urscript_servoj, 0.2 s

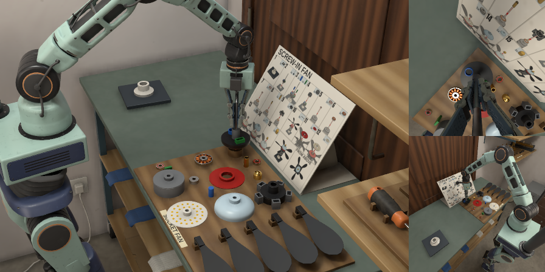R joints 21 45 19 90 -19 48 -47, 573 -76 131, 0 0 -100, 80 -61 0, 9. Torso joints 437. Base. Camera -299 -1432 1122, 41 73 -54, 87 -49 -1
servoj([0.3696, 0.7855, 0.3355, 1.5783, -0.3240, 0.8346, -0.8266])
rq_move(239)
set_torso([0.437])
set_base([0.000, 0.000, 0.0000])

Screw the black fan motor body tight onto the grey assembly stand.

servoj([0.3754, 0.7599, 0.3434, 1.5783, -0.3153, 0.8592, -0.8325])
rq_move(252)
